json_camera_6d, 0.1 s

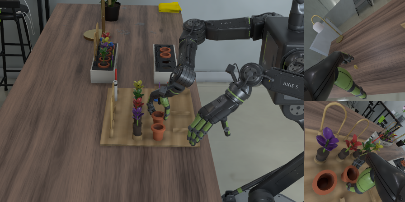R 27 51 1827, -2 87 49, -75 -34 57, 49, tips 15 13 124, 24 78 125, 6 76 125, -10 41 58, -21 40 52. L 169 101 1366, -3 87 49, 96 -11 26, 96, tips 15 12 123, 21 -106 124, 4 -106 125, -13 -107 122, -28 -104 102. Base. Camera 1008, 3 -87 -49
{"right": {"position": [0.027, 0.051, 1.827], "rotation": [-0.661, 0.355, -0.661, -0.750, -0.338, 0.568], "gripper": 0.049, "thumb": [0.015, 0.013, 0.124], "index": [0.024, 0.078, 0.125], "middle": [0.006, 0.076, 0.125], "ring": [-0.010, 0.041, 0.058], "little": [-0.021, 0.040, 0.052]}, "left": {"position": [0.169, 0.101, 1.366], "rotation": [-0.277, -0.478, 0.833, 0.960, -0.108, 0.257], "gripper": 0.096, "thumb": [0.015, 0.012, 0.123], "index": [0.021, -0.106, 0.124], "middle": [0.004, -0.106, 0.125], "ring": [-0.013, -0.107, 0.122], "little": [-0.028, -0.104, 0.102]}, "base": [0.000, 0.000, 0.000]}

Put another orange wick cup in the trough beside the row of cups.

{"right": {"position": [0.047, 0.031, 1.827], "rotation": [-0.667, 0.354, -0.655, -0.745, -0.341, 0.574], "gripper": 0.034, "thumb": [0.016, 0.028, 0.123], "index": [0.023, 0.071, 0.124], "middle": [0.006, 0.068, 0.123], "ring": [-0.010, 0.041, 0.056], "little": [-0.021, 0.040, 0.052]}, "left": {"position": [0.169, 0.101, 1.366], "rotation": [-0.277, -0.478, 0.833, 0.960, -0.107, 0.258], "gripper": 0.096, "thumb": [0.015, 0.012, 0.123], "index": [0.021, -0.106, 0.124], "middle": [0.004, -0.106, 0.125], "ring": [-0.013, -0.107, 0.122], "little": [-0.028, -0.104, 0.102]}, "base": [0.000, 0.000, 0.000]}
